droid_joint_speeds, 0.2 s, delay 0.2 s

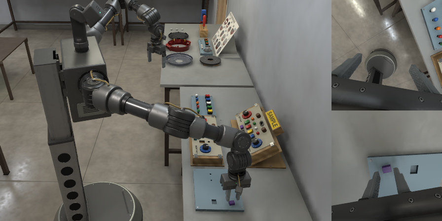R joints 91 51 -123 46 -65 22 9, 542 -632 54, 1 0 -100, -99 16 -1, 32. L joints 130 36 -127 115 -66 24 12, 481 283 269, 0 0 -100, 47 -88 0, 110. Torso joints 740. Camera 1 -1415 1069, 25 80 -54, 95 -30 0

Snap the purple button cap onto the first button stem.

[-0.12, -0.04, 0.01, -0.09, 0.09, 0.03, 0.00, 0.71, 0.00, 0.00, 0.00, 0.00, 0.00, 0.00, 0.00, 0.00, 0.000]
